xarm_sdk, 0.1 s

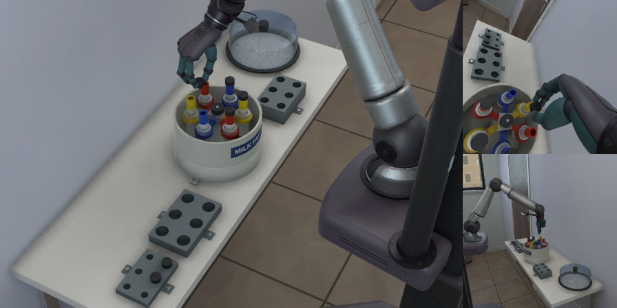R 573 1 233, 0 1 -100, 35 94 1, 15, tips 15 31 124, 24 62 126, 6 60 125, -10 43 56, -22 42 51. Base. Camera -320 1060 1365, 43 -56 -71, -80 -60 0
arm.set_servo_cartesian([572.9, 0.6, 232.6, 179.2, -0.2, 159.3])
arm.set_gripper_position(133)
arm.move_thumb(14.7, 31.1, 124.3)
arm.move_index(24.3, 61.7, 126.0)
arm.move_middle(6.4, 60.5, 125.0)
arm.move_ring(-10.1, 42.7, 55.8)
arm.move_little(-22.1, 41.6, 50.7)
base.move(0.0, 0.0, 0.0)

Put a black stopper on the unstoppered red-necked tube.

arm.set_servo_cartesian([592.1, -43.3, 216.9, 179.2, -0.3, 153.3])
arm.set_gripper_position(4)
arm.move_thumb(16.8, 48.8, 118.6)
arm.move_index(22.2, 50.9, 122.7)
arm.move_middle(6.1, 53.7, 122.3)
arm.move_ring(-10.1, 43.5, 55.8)
arm.move_little(-21.8, 41.5, 50.6)
base.move(0.0, 0.2, 0.0)
